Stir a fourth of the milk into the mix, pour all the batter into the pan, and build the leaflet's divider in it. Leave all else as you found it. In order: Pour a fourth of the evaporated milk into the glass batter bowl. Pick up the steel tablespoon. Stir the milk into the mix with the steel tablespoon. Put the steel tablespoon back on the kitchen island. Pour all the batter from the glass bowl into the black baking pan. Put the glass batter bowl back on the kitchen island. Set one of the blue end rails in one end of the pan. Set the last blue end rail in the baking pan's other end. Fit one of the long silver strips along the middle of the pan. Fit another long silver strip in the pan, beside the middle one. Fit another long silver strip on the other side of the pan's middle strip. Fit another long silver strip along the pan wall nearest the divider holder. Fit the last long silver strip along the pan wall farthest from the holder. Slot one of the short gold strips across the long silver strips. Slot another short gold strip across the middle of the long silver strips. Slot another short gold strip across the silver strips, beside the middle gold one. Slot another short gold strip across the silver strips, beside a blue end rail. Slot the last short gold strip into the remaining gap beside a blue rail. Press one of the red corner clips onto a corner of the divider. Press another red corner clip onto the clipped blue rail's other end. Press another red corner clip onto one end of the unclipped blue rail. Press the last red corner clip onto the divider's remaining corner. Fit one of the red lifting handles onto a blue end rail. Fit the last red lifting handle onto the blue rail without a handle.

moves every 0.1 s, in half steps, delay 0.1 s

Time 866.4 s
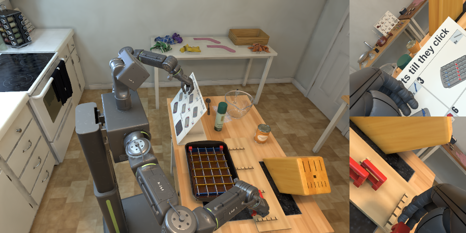C540 R586719364495600498599505514013t512527604i520552605m506553605r492536547l481535543e503661321 L523677524506600499401506513009t513471604i520450606m505450605r492467555l482467550e433642566

R435500532502450501500t502517494
R435500532501452503500t502516495m499492497e465512489
R437500533501452503500i498492497e469514491
R437500533502452501500t502515495e471514491
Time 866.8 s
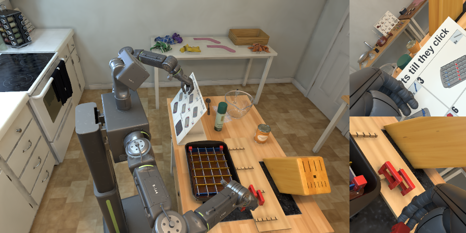C540 R576719369495600497590506542013t512527604i520552605m505553605r492536547l481535543e496662319 L523677524506600499401506513009t513471604i520450606m505450605r492467555l482467550e433642566

R437498533502450501500m500493497e475510493
R437500533502450501500i499493498e476510494
R435500532499450502500t502516494i499492497
R435500532499450502500t502518494i499491497m500492496
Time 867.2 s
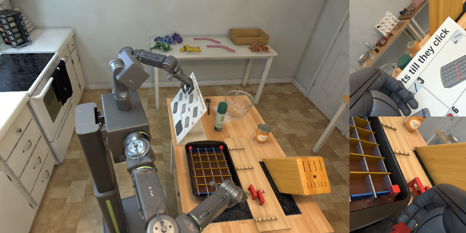C540 R565719375496600496575506566013t512527604i519552605m505552605r492536547l481535543e491664317 L523677524506600499401507513009t513471604i520450606m505450605r492467555l482467550e433642565

R435500532501452503500
R437500533501452503500t502519493i499490497m500491496
R437500533502452501500t502520493m500490496
R437498533502450501500
